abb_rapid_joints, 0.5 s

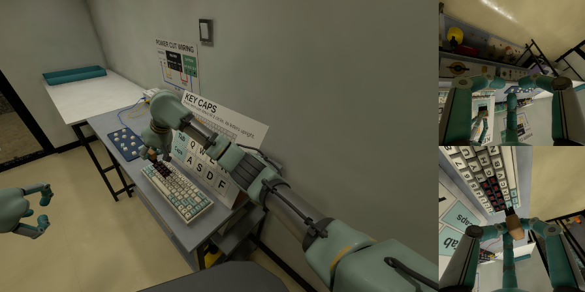R joints 70 0 -45 72 81 -111 12, 658 66 130, 39 33 -86, 17 89 42, 14, tips 0 -13 144, 20 12 146, -7 -5 141. L joints 72 71 -62 131 -144 98 114, 482 329 135, 54 -4 -84, 7 100 -1, 25, tips 0 21 133, 18 -10 133, -17 -10 133. Torso joints 265. Base. Camera 109 -21 535, 77 -23 -60, -28 -96 0
T_ROB_R: MoveAbsJ [70.1,-0.3,-44.9,71.5,81.3,-111.4,11.5], vmax, fine, tool0;
T_ROB_R: g_MoveTo 14.0;
T_ROB_R: Set_thumb [0.0,-12.9,143.6];
T_ROB_R: Set_index [20.5,12.1,146.0];
T_ROB_R: Set_middle [-7.0,-4.6,140.6];
T_ROB_L: MoveAbsJ [71.5,71.1,-62.1,130.8,-144.3,97.9,114.1], vmax, fine, tool0;
T_ROB_L: g_MoveTo 24.9;
T_ROB_L: Set_thumb [0.0,20.7,132.5];
T_ROB_L: Set_index [17.6,-10.3,132.5];
T_ROB_L: Set_middle [-17.4,-10.2,132.6];
Set_torso [265.2];
Set_base [0.0,0.0,0.0];

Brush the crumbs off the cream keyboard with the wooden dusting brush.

T_ROB_R: MoveAbsJ [70.0,-1.0,-45.1,69.8,80.0,-110.0,10.4], vmax, fine, tool0;
T_ROB_R: g_MoveTo 0.0;
T_ROB_R: Set_thumb [0.0,0.2,136.6];
T_ROB_R: Set_index [-6.5,-10.9,125.0];
T_ROB_R: Set_middle [15.0,-6.6,126.6];
T_ROB_L: g_MoveTo 25.0;
T_ROB_L: Set_thumb [0.0,20.3,133.0];
T_ROB_L: Set_index [17.9,-10.6,132.8];
T_ROB_L: Set_middle [-17.6,-10.6,132.9];
